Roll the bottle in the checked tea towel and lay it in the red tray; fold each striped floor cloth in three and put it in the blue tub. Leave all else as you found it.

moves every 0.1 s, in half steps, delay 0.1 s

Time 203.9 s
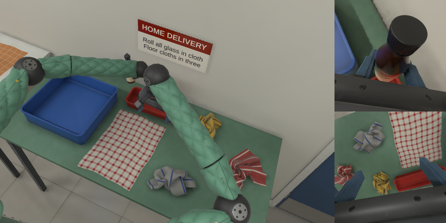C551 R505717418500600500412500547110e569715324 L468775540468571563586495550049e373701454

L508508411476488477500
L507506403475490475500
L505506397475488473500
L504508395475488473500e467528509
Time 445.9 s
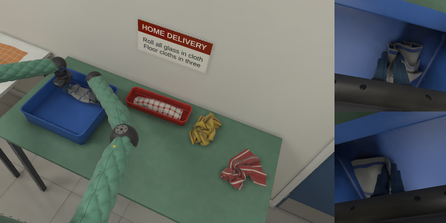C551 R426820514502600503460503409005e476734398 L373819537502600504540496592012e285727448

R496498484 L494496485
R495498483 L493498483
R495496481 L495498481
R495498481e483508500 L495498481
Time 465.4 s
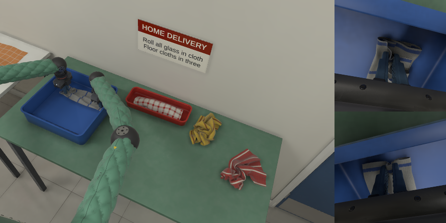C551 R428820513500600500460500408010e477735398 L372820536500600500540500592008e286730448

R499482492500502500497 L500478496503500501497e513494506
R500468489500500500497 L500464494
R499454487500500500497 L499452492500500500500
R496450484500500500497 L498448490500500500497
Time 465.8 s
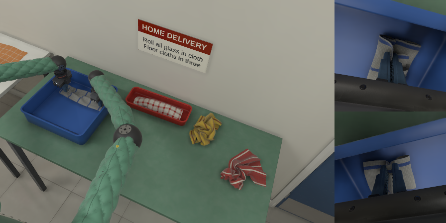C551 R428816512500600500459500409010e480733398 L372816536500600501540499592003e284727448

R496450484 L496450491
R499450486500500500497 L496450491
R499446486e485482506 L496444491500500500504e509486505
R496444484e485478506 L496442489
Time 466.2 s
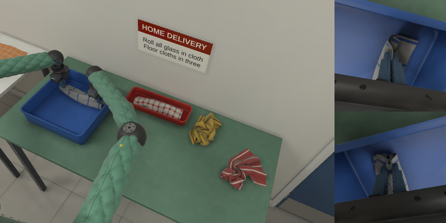C551 R427806509501600500459500409009e484728397 L371805534500600501540499592003e281724446

R495438483e489482504 L492438486
R496436478 L493436481
R498432477 L492432480
R495432476e491474504 L489430478
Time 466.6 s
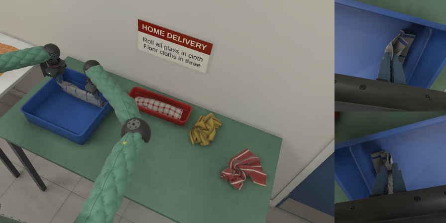C551 R426793506501600500459501409009e489719396 L369793532500600501540499592003e277719444

R496436478e489474504 L487436479
R497448482e485484506 L491448482
R499468487 L495466487
R500486494
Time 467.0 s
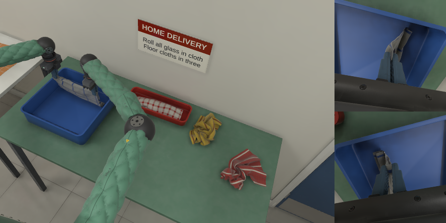C551 R425781502501600500459501409009e492711394 L367781528500600501540499592003e273715442

hold
hold
hold
L500494496500500500500
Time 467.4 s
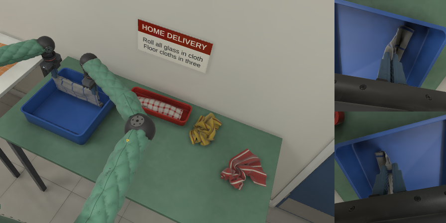C551 R425781502500600500459500409009e493711394 L367780528500600501540499592003e272715442

hold
hold
hold
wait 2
R500496496
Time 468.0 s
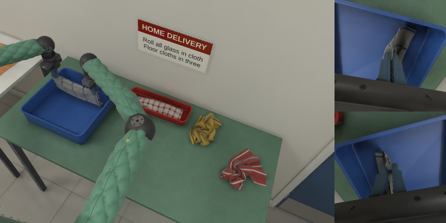C551 R425781502500600500459500409009e493711394 L367780528500600500540500592003e272715442

R500492496 L499492496
R500486496 L499484496
R500474494 L500474494
R499456492 L499456492e514490508
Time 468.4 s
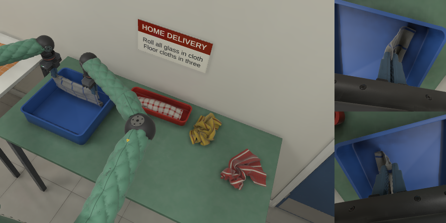C551 R425780502500600500459500409009e493710394 L367779528500600500540500592003e272714442

R498438490 L498438490e510482505
R497426486 L497424486e510482505
R495422483 L494420485e510484505
R495414483 L494416485e510480505
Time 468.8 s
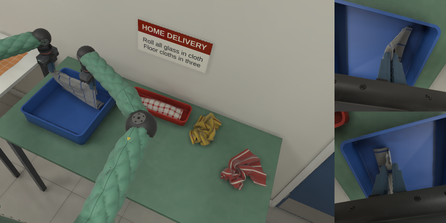C551 R424767500500600500460500409009e494704393 L366766526500600501540499592003e271710440

R497420482 L493420483e510480505
R497416482 L493418481e507478502
R494420479 L494418479
R493416477e479468502 L494414479
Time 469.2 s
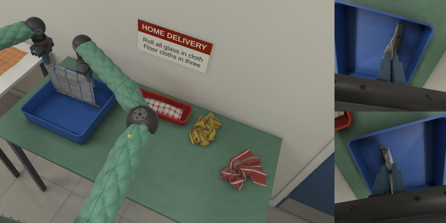C551 R423750497500600500459500409009e495695391 L364749523500600501540499592003e269705439

R497414475e482464498 L495412476
R498408473e482466498 L495408472
R500404468e484466498 L498402468
R501404465e489466494 L501404465
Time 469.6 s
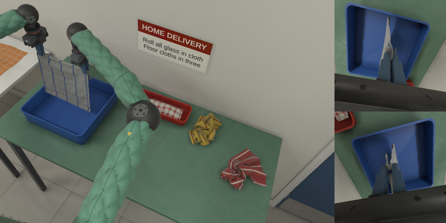C551 R422731492500600500459500409009e496685388 L363731518500600501540499592003e267700437

R505408464e491466493 L504410462
R506424461e495474493 L506424461
R505442459 L508440460
R509464458 L510462460
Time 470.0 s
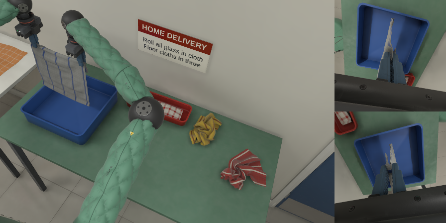C551 R422714485500600500459501409009e498675384 L364713510500600501540499592003e267694436

R514480454 L513482456
R523490448 L521490451498502501500
R531494443e538502481 L532492444
R540494437498502501500e545500474 L542492438500502500500
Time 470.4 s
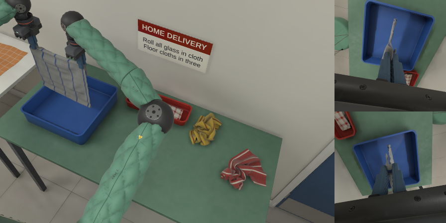C551 R426710475501600500459501409009e506673379 L367710501500600500541500591003e266693435

R548494430 L548492432
R552492426500502500500 L552494430
R556494424 L558496428e525492514
R559496425 L559496427500502500500e530490516
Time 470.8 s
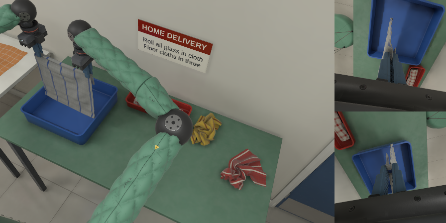C551 R436710461500600501458501409009e520671370 L377709487500600501541499591003e268692436

R561496425 L561496426e535488518
R561494425497502499500 L564498428e538488520
R559494427 L563496430497502499500e540490521
R558496428 L560496433e543492522
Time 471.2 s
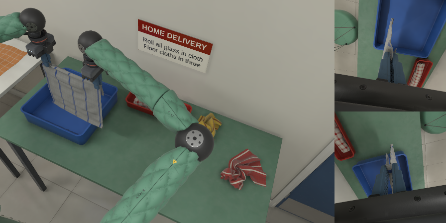C551 R448710445501600500457500410009e535672357 L390709472500600501542499591003e272688438

R553496434500502500500 L557498437500502500500e542490520
R550498437 L553498438e544488519
R549500438 L552500441500502500500e544490519
R550502437 L552502441e549490520
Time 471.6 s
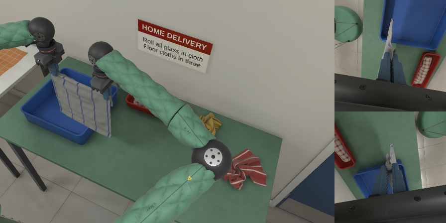C551 R460710431501600501456501410009e547673345 L402709459500600501543499590003e280685441

R551504439498502501500e540514450 L553504443e549492520
R553506438 L555504442500502500500e554492522
R551506439 L555506444e556492521
R552508441500502500500 L553510445e555494519
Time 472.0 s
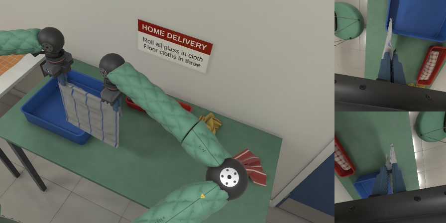C551 R470711419500600500455500411009e556674331 L413711448500600501545499589003e289682444

R549510444 L550512446500502500500e555498519
R547512445 L549514449e557496519
R544514448 L547514451e554496517
R541514452500502500500 L544514453499502498500e551498514
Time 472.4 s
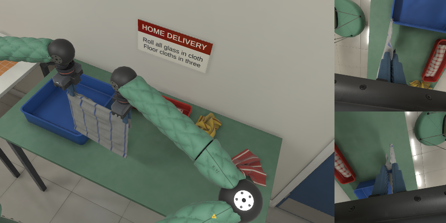C551 R481714407500600500455500411009e565678318 L424714437500600501545499589003e299680447

R537514457 L537516457e548500513
R532516462 L533516463
R529518465 L528518467
R524522469497500499500 L525522471
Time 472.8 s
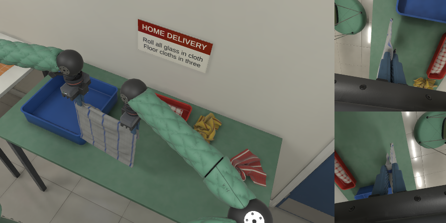C551 R489718399500600501454501411009e570682306 L432718428500600501546499589003e307678449

R521524472 L521526472500502500500
R518530476 L518530476
R518532476 L516534476
R513530480 L512532482e524514508
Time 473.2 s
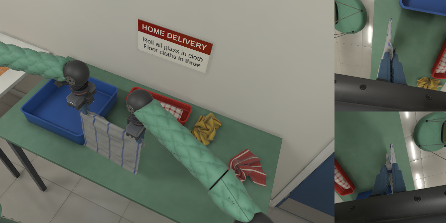C551 R494725393500600500454500411009e574687299 L437724423500600501547499588003e314679451

R509526486 L509526486e519508505
R503518492 L503518490e516514507
R500510494 L500510494e511512506
hold
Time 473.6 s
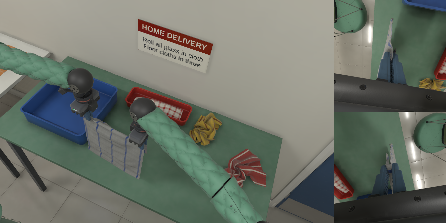C551 R496730391500600500454500411009e575691295 L439730420500600501547499588003e317681452

hold
R497496499
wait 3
R496498500 L494498500
R494498500 L492500501
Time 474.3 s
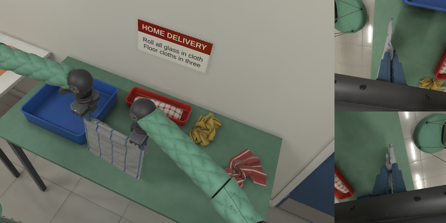C551 R496730390500600500454500411009e576691295 L440730420500600501547499588003e317681452

hold
hold
hold
hold
